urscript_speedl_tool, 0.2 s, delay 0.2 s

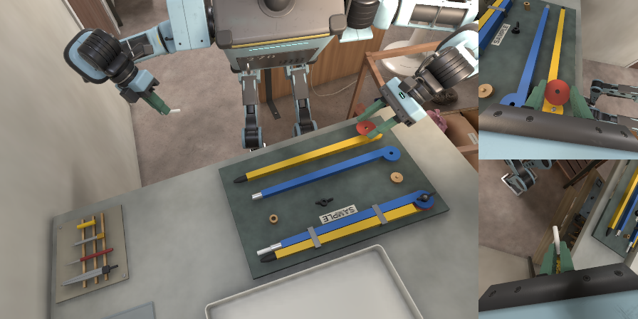R -282 609 545, 42 90 -12, 79 -43 -44, 8. L 252 663 481, -72 67 -19, -25 0 97, 46. Base. Camera 727, -10 85 52, 99 12 0

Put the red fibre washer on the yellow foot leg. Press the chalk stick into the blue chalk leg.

speedl(in_tool([-0.005, 0.010, 0.002, 0.00, 0.00, 0.00]), a=5) # right
rq_move(255) # right
speedl(in_tool([0.000, 0.000, 0.000, 0.00, 0.00, 0.00]), a=5) # left
rq_move(153) # left
set_base([0.000, 0.000, 0.00])
